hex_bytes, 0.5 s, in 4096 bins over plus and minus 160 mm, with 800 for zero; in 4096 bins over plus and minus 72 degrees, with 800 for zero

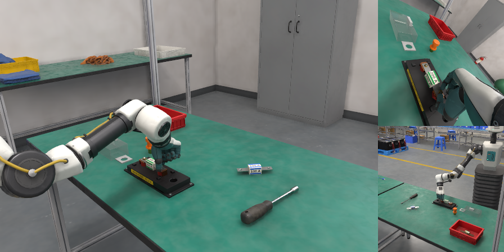R -102 471 892, -4 100 4, 20 -3 98, 2, tips 17 34 106, 18 60 108, 6 43 73, -10 39 63, -22 40 57. Base. Camera 513, -1 35 94, 100 4 0

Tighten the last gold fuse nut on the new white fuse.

7FF81B7FB7FC8005AEFFF8098147DB8087D77CF8027FD7D58017FF7D87FD8007D9800800800
